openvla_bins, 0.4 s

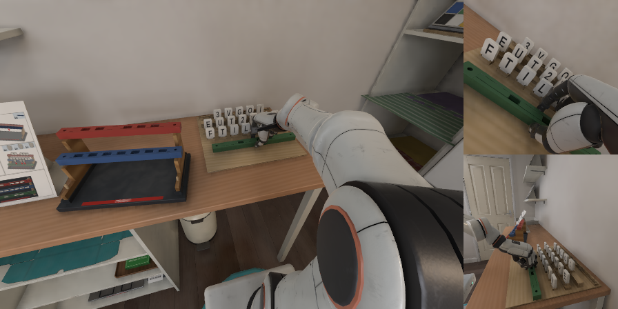R 116 -43 761, -4 64 77, -23 -75 61, 0, tips 31 69 173, 32 117 180, 9 62 105, -14 57 94, -30 56 85. Base. Camera 498, 0 -75 -66

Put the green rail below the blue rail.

128 117 118 128 128 128 0 128 128 128 128 128 128 128 128 128 128 128 128 128 128 128 128 128 128
